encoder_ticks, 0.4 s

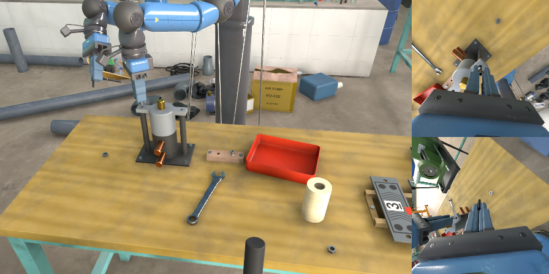R joints 3 9 105 22 -79 -160, 609 -162 225, 58 34 -74, -18 -84 -52, 5. L joints -21 41 61 0 -103 162, 628 9 207, 0 0 -100, -62 -78 0, 12. Torso joints 831. Base. Camera 1307 555 662, -73 -36 -58, -43 90 -2
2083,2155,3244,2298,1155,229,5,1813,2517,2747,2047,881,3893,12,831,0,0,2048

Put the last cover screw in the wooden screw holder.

2081,2156,3244,2297,1155,230,0,1865,2518,2771,2047,857,3868,0,831,0,0,2048
